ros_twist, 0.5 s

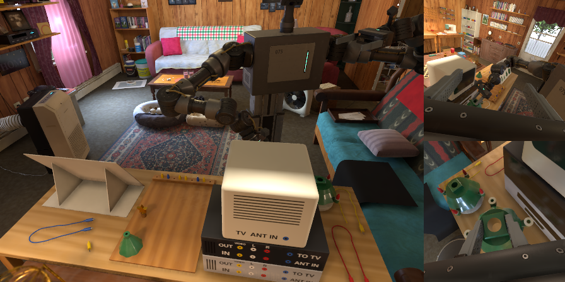R 472 -202 967, 45 48 -76, 73 -68 0, 40. L 382 98 1392, 12 -98 -14, -99 -12 0, 110. Camera 1217 -547 1600, -83 13 -54, 17 98 -3

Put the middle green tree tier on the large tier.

right_twist: {linear: {x: 0.059, y: 0.165, z: 0.007}, angular: {x: 0.00, y: 0.00, z: 0.68}}
right_gripper: {position: 0.028}
left_twist: {linear: {x: 0.000, y: 0.000, z: 0.000}, angular: {x: 0.00, y: 0.00, z: 0.00}}
left_gripper: {position: 0.110}
